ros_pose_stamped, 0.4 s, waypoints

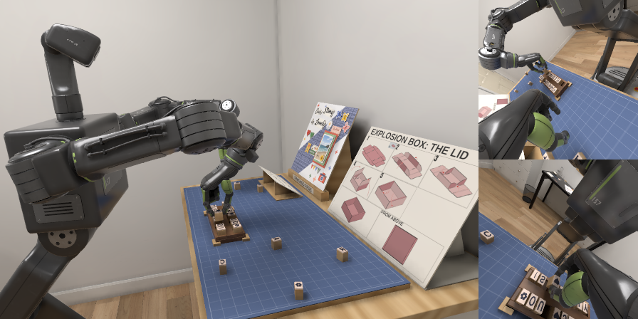R 369 0 85, 0 0 -100, -99 -14 0, 8, tips 15 30 124, 16 62 125, 7 45 64, -10 43 57, -22 41 52. L 408 308 126, 0 -1 -100, 18 98 -1, 22, tips 15 -21 124, 15 -73 126, 7 -44 74, -10 -41 66, -21 -39 59. Base. Camera 386 -859 456, 6 96 -26, 99 -8 -7
right_pose: {position: {x: 0.3694, y: -0.0001, z: 0.0851}, orientation: {x: 0.754, y: -0.657, z: 0.000, w: 0.002}}
right_gripper: {position: 0.0084}
right_thumb: {thumb_x: 0.0154, thumb_y: 0.0299, thumb_z: 0.1237}
right_index: {index_x: 0.0158, index_y: 0.0620, index_z: 0.1250}
right_middle: {middle_x: 0.0067, middle_y: 0.0446, middle_z: 0.0642}
right_ring: {ring_x: -0.0100, ring_y: 0.0425, ring_z: 0.0574}
right_little: {little_x: -0.0221, little_y: 0.0411, little_z: 0.0522}
left_pose: {position: {x: 0.4079, y: 0.3080, z: 0.1256}, orientation: {x: -0.089, y: -0.996, z: 0.003, w: 0.000}}
left_gripper: {position: 0.0220}
left_thumb: {thumb_x: 0.0149, thumb_y: -0.0212, thumb_z: 0.1244}
left_index: {index_x: 0.0150, index_y: -0.0729, index_z: 0.1256}
left_middle: {middle_x: 0.0066, middle_y: -0.0435, middle_z: 0.0740}
left_ring: {ring_x: -0.0099, ring_y: -0.0405, ring_z: 0.0656}
left_little: {little_x: -0.0213, little_y: -0.0395, little_z: 0.0592}
base: {forward: 0.0000, left: 0.0000, turn_left: 0.000}

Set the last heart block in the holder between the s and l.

right_pose: {position: {x: 0.3702, y: 0.0000, z: 0.0832}, orientation: {x: 0.753, y: -0.658, z: 0.000, w: -0.002}}
right_gripper: {position: 0.0000}
right_thumb: {thumb_x: 0.0162, thumb_y: 0.0401, thumb_z: 0.1210}
right_index: {index_x: 0.0168, index_y: 0.0510, index_z: 0.1220}
right_middle: {middle_x: 0.0067, middle_y: 0.0453, middle_z: 0.0630}
right_ring: {ring_x: -0.0100, ring_y: 0.0433, ring_z: 0.0560}
right_little: {little_x: -0.0218, little_y: 0.0419, little_z: 0.0514}
left_gripper: {position: 0.0221}
left_thumb: {thumb_x: 0.0149, thumb_y: -0.0206, thumb_z: 0.1248}
left_index: {index_x: 0.0152, index_y: -0.0734, index_z: 0.1252}
left_middle: {middle_x: 0.0066, middle_y: -0.0436, middle_z: 0.0742}
left_ring: {ring_x: -0.0099, ring_y: -0.0405, ring_z: 0.0655}
left_little: {little_x: -0.0210, little_y: -0.0395, little_z: 0.0593}
base: {forward: 0.0001, left: 0.0000, turn_left: 0.000}
